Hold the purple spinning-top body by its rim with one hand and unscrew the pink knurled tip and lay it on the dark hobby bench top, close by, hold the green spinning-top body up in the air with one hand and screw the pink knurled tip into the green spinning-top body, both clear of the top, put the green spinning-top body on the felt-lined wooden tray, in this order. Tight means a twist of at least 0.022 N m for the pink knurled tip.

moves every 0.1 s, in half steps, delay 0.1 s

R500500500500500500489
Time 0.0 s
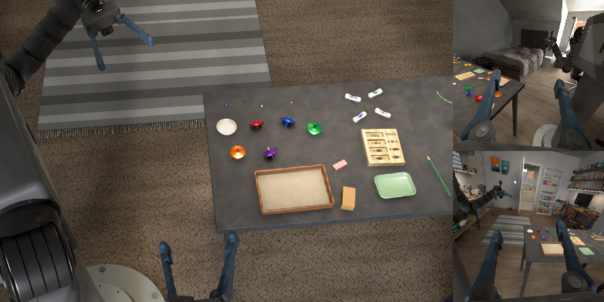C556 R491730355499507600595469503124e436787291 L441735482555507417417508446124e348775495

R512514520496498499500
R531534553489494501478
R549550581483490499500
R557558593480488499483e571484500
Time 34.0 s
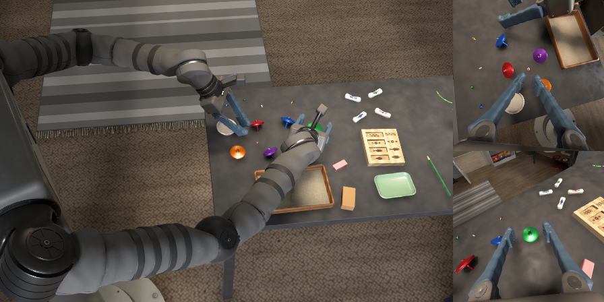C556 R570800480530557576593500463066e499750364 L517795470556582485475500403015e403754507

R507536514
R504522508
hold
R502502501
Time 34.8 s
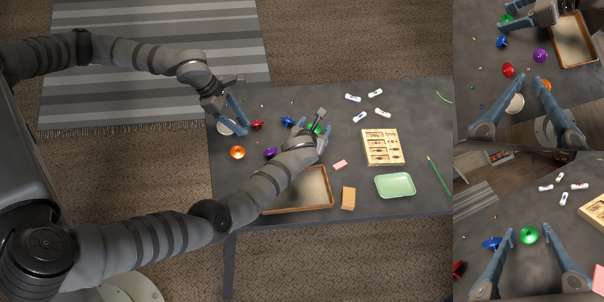C556 R571806482531557576593500462051e495749374 L517795470556582485475500403015e403754507

R499502502500500500460
R500502500500500500490
R500502500500500500490
R500502500500500500490
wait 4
R497462495 L529508493
R496424486504498501500 L557516488
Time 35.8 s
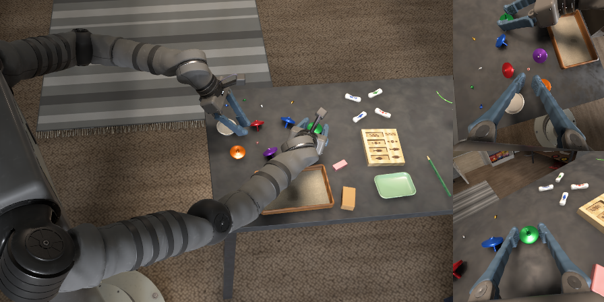C556 R571806482531557576593500462043e495749374 L517795470556582485475500403015e403754507

R492400469507496501500 L568524485
R485404453513494503500 L557526485
R476416435519492503500 L536530491
R473424417523490504500 L518532494
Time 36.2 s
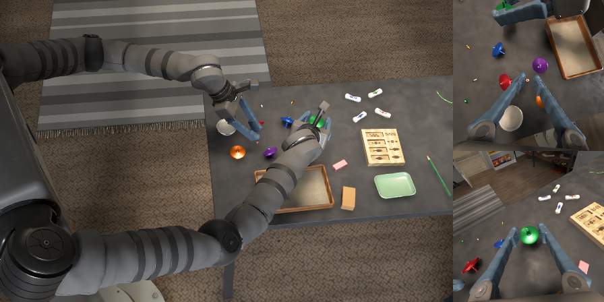C556 R570792478530555578593501463043e501750360 L527799468555582485474499403015e412754502

R470432406527486505500e499538368 L506526500
R468434399530486505500
R469436398530486505500
R469434395529486503500
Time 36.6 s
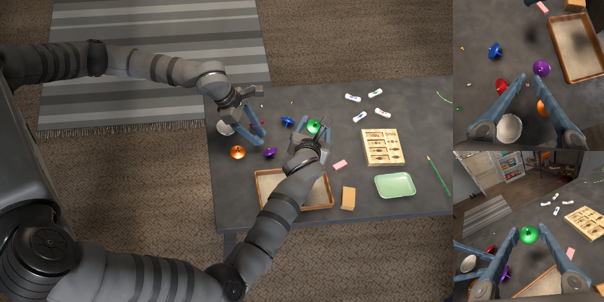C556 R565780463524543587595509469043e502756337 L530803467556582485475500403015e413756499

R469434395529486503500
R469436395531486503500
R470436396531486503500
R470434396531486503500
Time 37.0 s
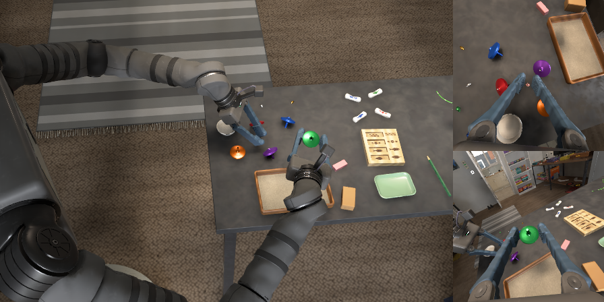C556 R559769444517528594596515478043e498760317 L529803467556582485475500403015e413756499

R469434395530486505500
R470434393531488503500
R470434393531488503500
R472438400530488502500
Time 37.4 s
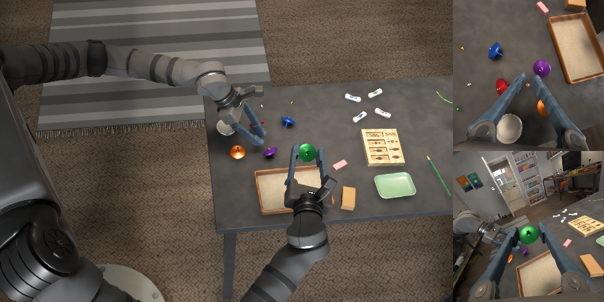C556 R553758426509512599597520489043e490763302 L529803467556582485475500403015e413756499

R481456429520490501500
R491476464
L500500500
R503498497503500500500
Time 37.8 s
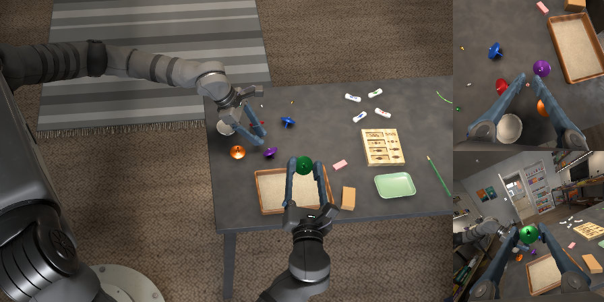C556 R549749413503499600597522497043e485765294 L529803467556582485475500403015e413756499

hold
hold
L501508498
L500516497
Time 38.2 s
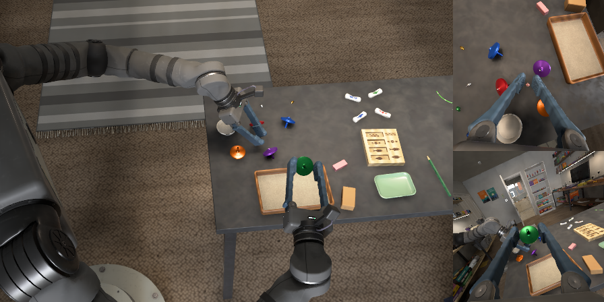C556 R550749413503498600597522497043e484765295 L529803467556582485475500403015e413756499

L500524497
L500524497
L500518500
hold
